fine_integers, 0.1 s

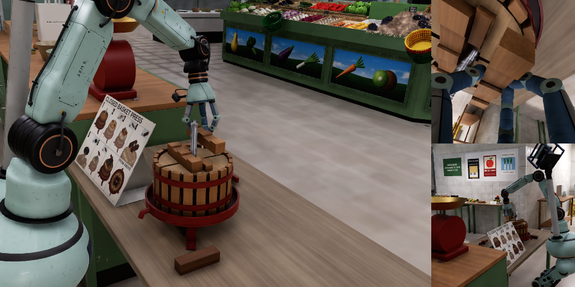R 427 101 272, 3 -31 -95, 100 10 0, 23, tips 0 -33 147, 9 10 141, -6 11 142. Base. Camera -83 -974 701, 42 83 -37, 90 -44 4
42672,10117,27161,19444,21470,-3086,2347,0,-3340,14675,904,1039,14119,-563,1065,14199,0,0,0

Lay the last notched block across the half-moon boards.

41740,8754,26440,20028,20738,-4082,849,0,-722,13739,804,-359,13619,-462,-1033,13499,-5,5,0
